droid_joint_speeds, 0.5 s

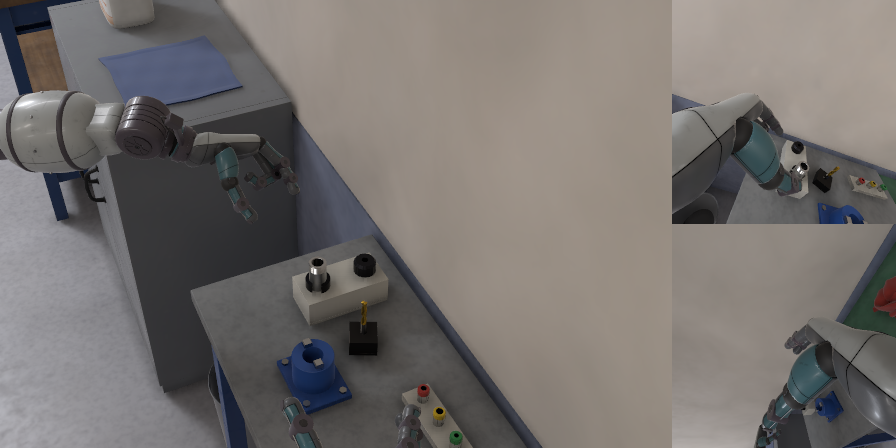R joints 73 60 -12 128 75 -41 123, 691 -182 362, 23 96 17, 92 -16 -36, 119, tips 21 -14 152, 30 130 154, 6 130 155. L joints 126 85 -81 113 80 -40 80, 760 400 211, 36 -69 -62, -88 -47 0, 57, tips 22 -2 153, 22 -105 154, 9 -54 93. Torso joints 290. Base. Camera 491 -685 1123, 25 71 -66, 94 -34 0

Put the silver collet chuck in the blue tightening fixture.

[0.00, 0.00, 0.00, 0.00, 0.00, 0.00, 0.00, 0.00, 0.000, 0.000, 0.000, 0.000, 0.000, 0.000, 0.000, 0.000, 0.000, -0.13, -0.13, -0.10, 0.01, -0.38, 0.16, 0.32, 0.67, 0.000, -0.016, 0.000, 0.000, 0.014, 0.000, 0.000, 0.000, 0.000, -0.001, 0.000, 0.000, 0.000]
